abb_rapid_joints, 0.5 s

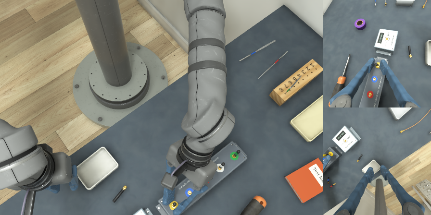R joints 66 36 -49 78 119 -141 105, 620 -305 156, 0 0 -100, -34 -94 0, 22. L joints 70 -11 -55 25 79 -65 -33, 763 -115 70, 35 -45 -82, -93 -29 -24, 18. Camera 801 -167 821, -33 18 -93, 48 88 0
T_ROB_R: MoveAbsJ [65.7,36.4,-49.2,78.0,118.8,-140.8,104.7], vmax, fine, tool0;
T_ROB_R: g_MoveTo 22.0;
T_ROB_L: MoveAbsJ [70.2,-10.9,-54.7,25.0,79.5,-64.9,-33.5], vmax, fine, tool0;
T_ROB_L: g_MoveTo 17.8;

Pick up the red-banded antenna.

T_ROB_R: g_MoveTo 21.4;
T_ROB_L: MoveAbsJ [71.8,-4.7,-59.0,39.4,84.5,-80.1,-19.0], vmax, fine, tool0;
T_ROB_L: g_MoveTo 29.8;
